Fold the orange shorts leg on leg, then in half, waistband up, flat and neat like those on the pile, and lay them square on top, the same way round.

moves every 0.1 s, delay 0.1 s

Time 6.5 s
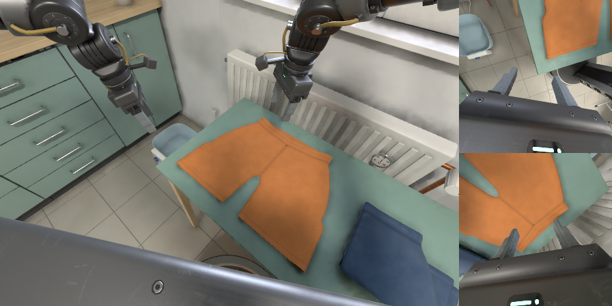C554 R536602363492600503479496598070e574508309 L443607354525597495532487406071e379521320

R496516514500519501500 L513512496502517496500
R496516514500519501496 L513512496501517496496
R496516514500519501500 L512512496501517495500
R496516514500519502496 L512513496501517495496
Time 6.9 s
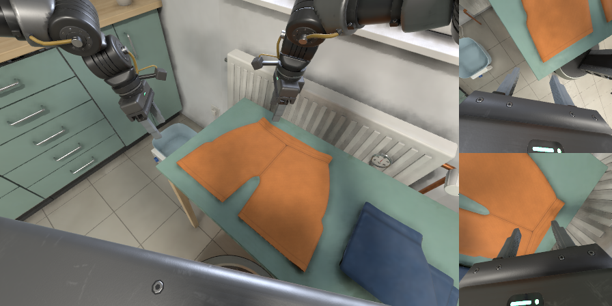C554 R534609369491600505508496600062e572516314 L448612353528595490506488401062e381525323

R496516513500519502500 L512513496502516496500
R497516513500518501496 L512513496502516496496
R497516513500517501500 L511513495501516496500
R497515513501517501496 L510512496501515496497
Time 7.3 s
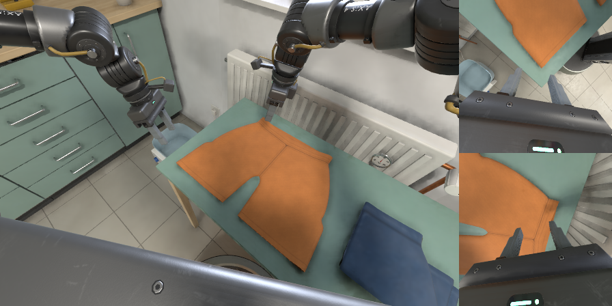C554 R533616375491599506534497594054e569525317 L453618351531594485481491402054e384528327

R497515512501517501500 L510513496501514497500
R497515512500516501497 L511512496502514497496
R497514511500515501500 L510512496501513496500
R497513511500515501497 L509512497501513496500
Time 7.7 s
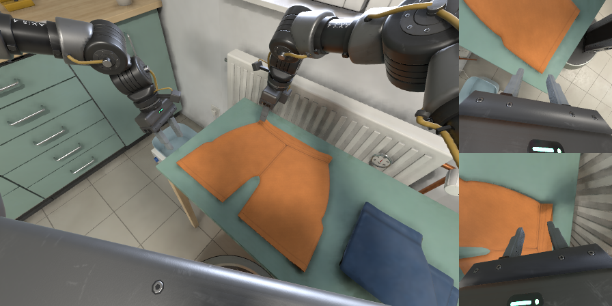C554 R531622380491599509556498583047e565533319 L458623349532593480460494408047e388531330

R497513510500514501500 L508512497501512497500
R497512509500513501500 L508510497501512497495
R498511509500512501500 L508510497501511498500
R498511508500511501496 L507509497501510498500
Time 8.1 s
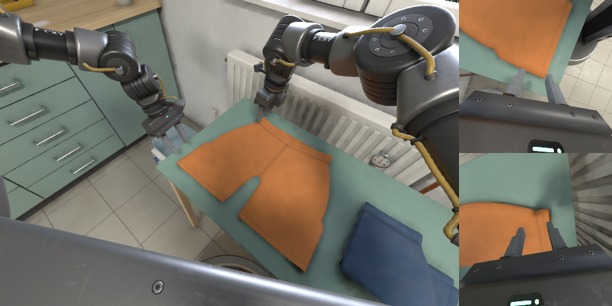C554 R530628384491599510572499570044e560540320 L461628348532591475444497417042e392534333

R498510508500510501500 L506509497501508498500
R498508506500508500500 L505508498501507498500
R499504504501505500500 L503504499501505498500
L501501499500502499497
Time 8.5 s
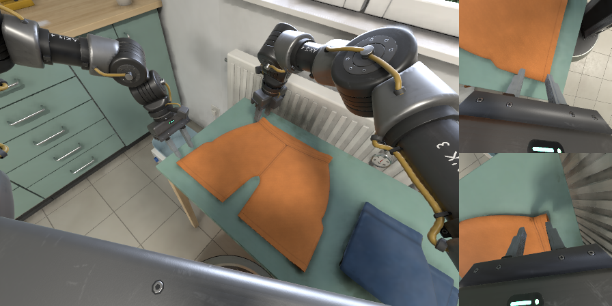C555 R529631387492599511580500560040e555546320 L464632347532591472435500424042e395537335

L500500499500500500497
L500500500500500500497
L500500500500500500500
hold
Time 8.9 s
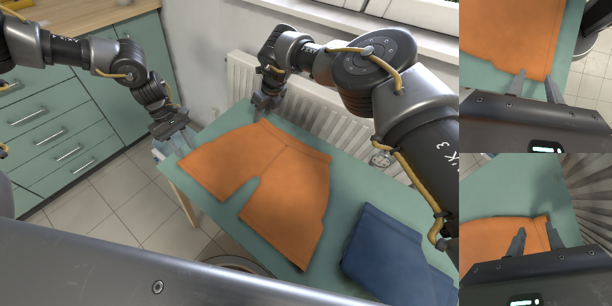C554 R529632387492599512581500559040e555546321 L464632347532591472434500425039e396537336

hold
R500503499 L501502499
R500506499 L501505499
R499509499 L501507499
R499509499 L500508499
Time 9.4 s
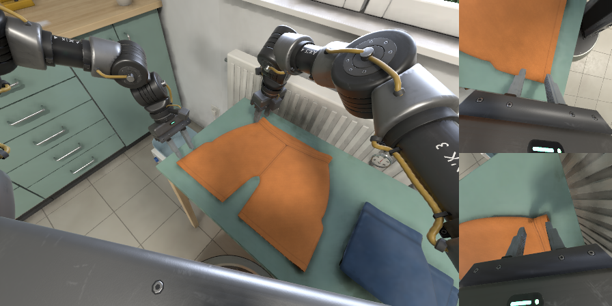C554 R529633387492599512581500559040e555548321 L464633347532591472434500425039e396538336

R498510498 L501509499
R498510498 L501510498
R498511499 L501510498
R499510499 L501509498
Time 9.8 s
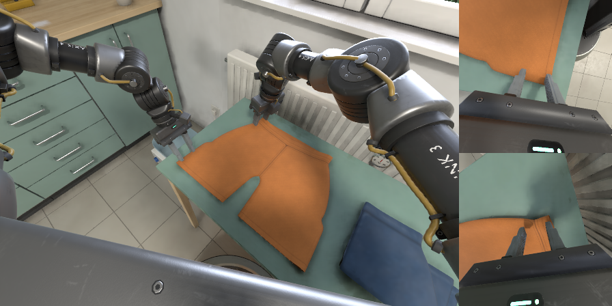C554 R528637387492599512581500559040e555550321 L464637346532591472434500425039e396540337

R499509499 L501507499
R500507499 L501506499
hold
L500501500
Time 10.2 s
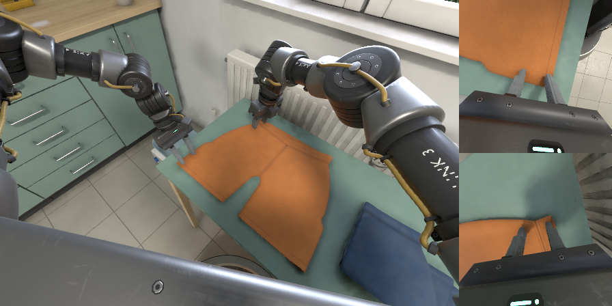C554 R528641386492599512581500559040e554553321 L465640346532591472434500425039e397543337

hold
R500500500
hold
R500501500 L500501500
R500502500 L500503500
R500503499 L500504500
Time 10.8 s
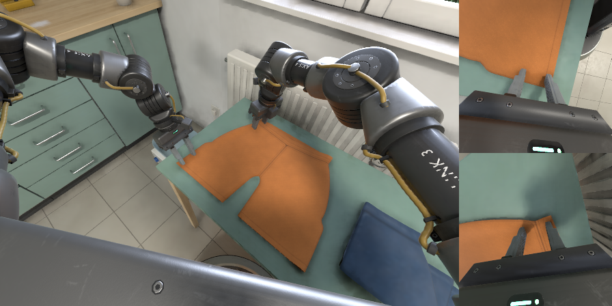C554 R528641386492599512581500559040e554553321 L465641346532591472434500425039e397543337

R500504499 L500504500
R500504500 L500505500
hold
L500504500
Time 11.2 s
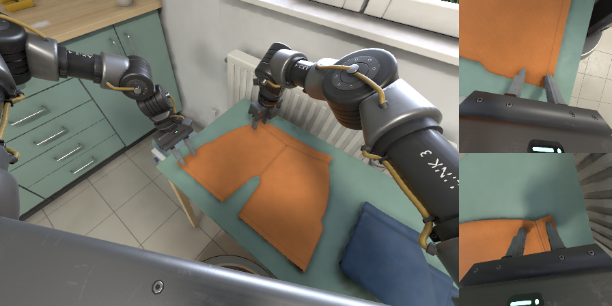C554 R528642387492599512581499559040e554554321 L465641346532591472434500425039e397543338

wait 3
R500504500
hold
hold
R499504500499500500494 L500503500500500500496
R499504499 L501504501
R498504498499500500494 L501504501500500500492
R498504498 L502504502
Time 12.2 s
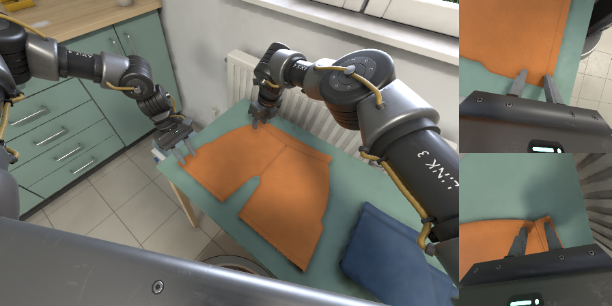C554 R528642387492599512581499559034e553554321 L465641346532590472434500425035e397543338

R498504498500500501497 L501504502500500500497
R497504498 L501503502
R497504498499500500495 L501504502500500500495
L502504502
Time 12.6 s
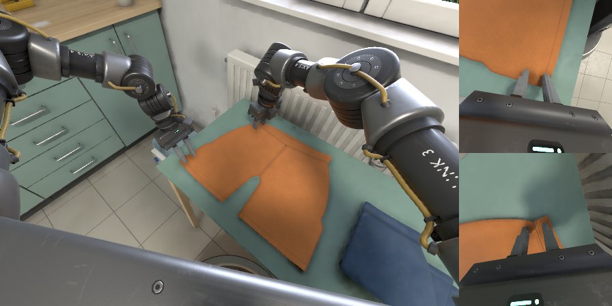C554 R527642386492599513581499559028e554553321 L465641347532590472434500425028e398543338

R497504498499500501496 L501504502501500500496
R497504498 L502504502
R497504498499500501495 L502504502500499500496
L502504503
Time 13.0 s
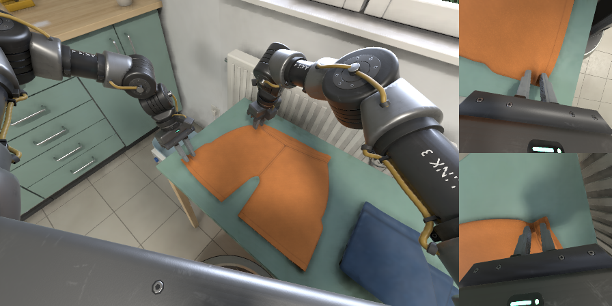C554 R527642386492599512581500558019e554553321 L466641347532591472434500425019e399544339

R497504499500499500496 L501504503500500500495
R497504498
R497504498499500500497 L502504502500500500497
L502504502
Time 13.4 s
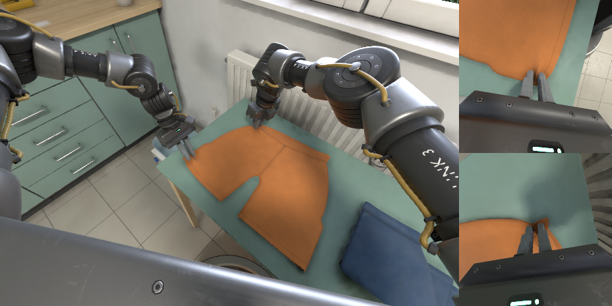C554 R526642385492599512581499559011e554553321 L466641348532590472434500425011e399544339

R498504499499500501497 L502504502500500500497
R497504498 L502504502
L502504502
R497504499 L502504502
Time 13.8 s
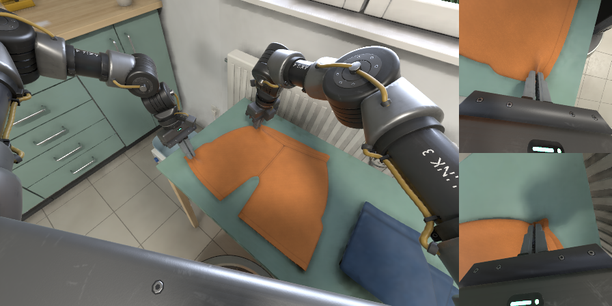C554 R526642385492599512581500559003e554553321 L467641349532590472434500425004e400544339

L501504502
R498504499
hold
hold
hold
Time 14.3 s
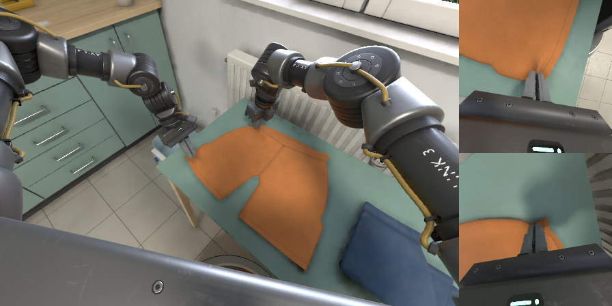C554 R525642385492599512581500559003e554553321 L468641349532590472434500425004e401544339

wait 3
R499503499500500501500 L501502501501500501500
R499502499501500501500 L502501501502500501500
R500500499502500502500 L502498500502500502500
R500497499502500502500 L502494498502500502500
R502495498502500502500 L504490497502500502500
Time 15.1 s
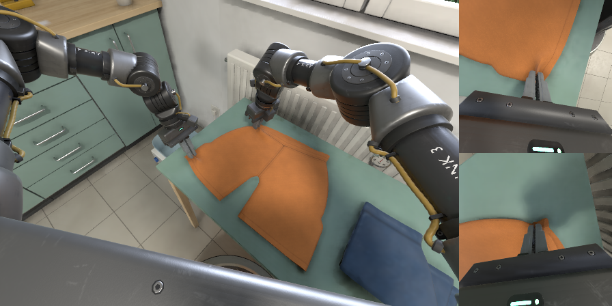C554 R525641384491599513581500559003e557551321 L468641349530591473434500425004e401543339

R502493497503500503500 L505487497502500502500
R503491497504500503500 L506484495502500502500
R504489497504500503500 L507483494502500502500
R505487495504500503500 L509480492502500502500
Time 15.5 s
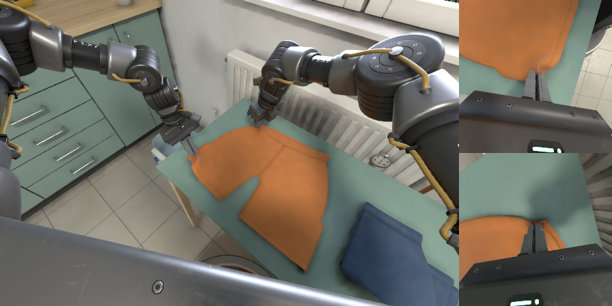C554 R526639383487598518581500559003e566548321 L470635348528593476434500425004e402539339

R506487494504500503500 L510479490502500503500
R507486493504500503500 L513477489502500503500
R508485493504500504500 L514476488502500503500
R510486492504500504500 L516475486502500502500e513478499
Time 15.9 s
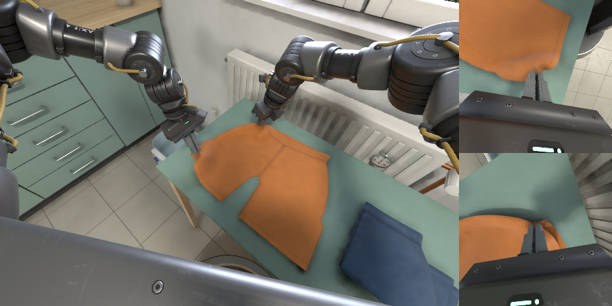C554 R528633381483596524581500558003e577543320 L474626344524595480435500424004e404533339

R510485491504500504500 L517474485502501502500
R511484490504500503500 L518473483502500503500
R512485490504499503500 L519474482502500503500
R512486490504500504500 L521474482502500503500
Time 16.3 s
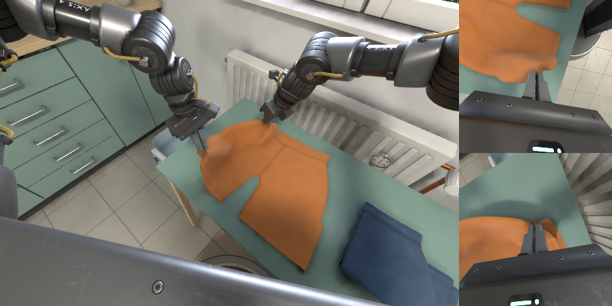C554 R532627377478593530581500558003e589539317 L481616338521596483435501424004e410523338

R513486489505500504500 L522475482502500503500
R513487488505500503500 L522477482502500503500
R512488488504500503500 L521478481502501503500
R511488489504500503500 L520479482502501502500e525478493
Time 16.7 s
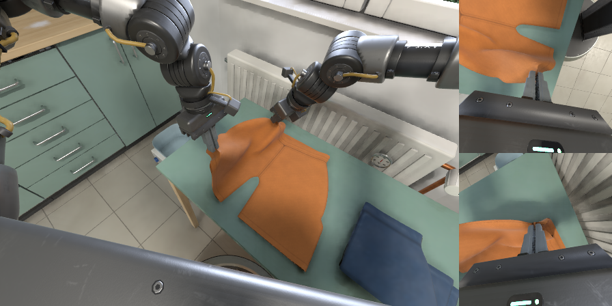C554 R538621373474589536581500559003e602536312 L490605330516598486435500424004e420515337

R512489490504500503500 L520482482502500502500
R512491490504500503500 L519484483502500502500
R512493490504500503500 L518486484502500503500
R510494491504500503500 L516489486
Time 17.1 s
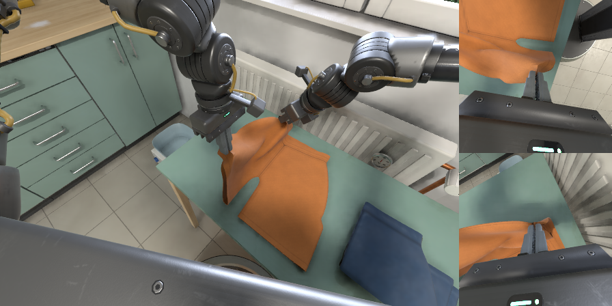C554 R543616368470586542581500559003e612535306 L499597322513599490434501425004e431506334

R509494492503500503500 L515490487501500502500
R507495493503500503500 L513492489502500502500
R506496494503500503500 L511494490502500502500
R506498495503499502500 L509495492502500502500
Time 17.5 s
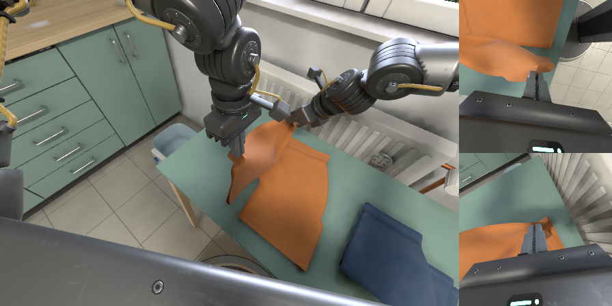C554 R547613365467582546581500558003e620536301 L505593317509599492434500425004e440501332

R505498496503500502500 L507497494
R503499497503500502500 L505498496501500501500
R502499498502500502500 L503499497501500501500
hold
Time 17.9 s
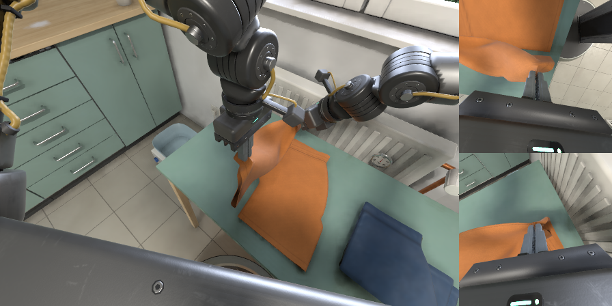C554 R549613363464579550581500559003e625538297 L508591314507600495434500425004e446499329

L500500499
hold
hold
hold
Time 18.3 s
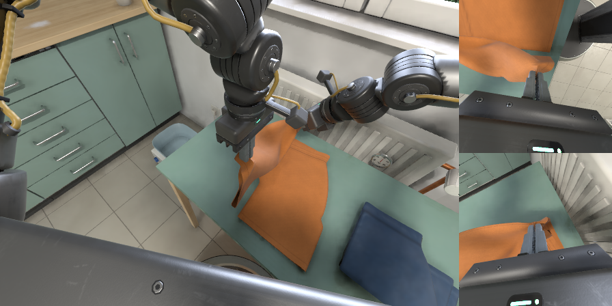C554 R549613363463578550581500559003e625538297 L509591314507600495434500424004e447499329

hold
hold
hold
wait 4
R501498500502500500500 L500498499500500501500
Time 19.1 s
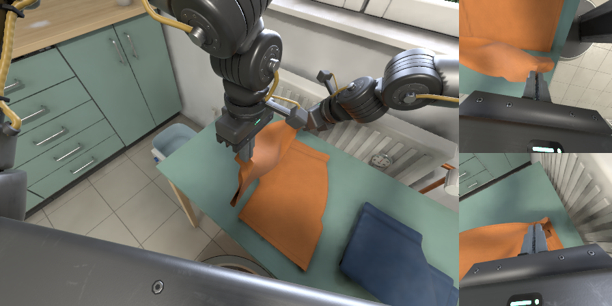C554 R549613363463578550581500559003e625538297 L509591314507600495434500424004e446499329

R503496499503500501500 L501497497500500502500
R504497497503500502500 L504498495501500502500
R505500496503500502500 L506500494
R506502495503500503500 L507502494502501501500
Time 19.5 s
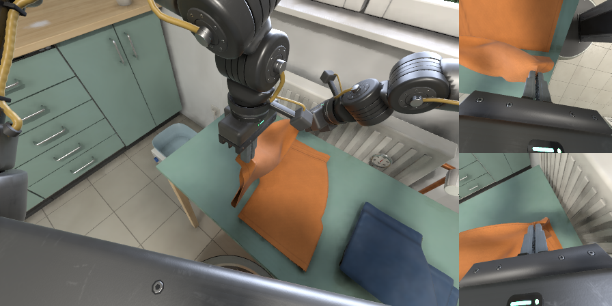C554 R550612362462576553581500559003e628539296 L510591312504600496435500424004e449498329

R507503494503500503500 L508504493502501502500
R508503493504500503500 L510506491502500502500
R509504492504500503500 L512507489501500502500e523499493
R510505490504500503500 L514508488501500502500
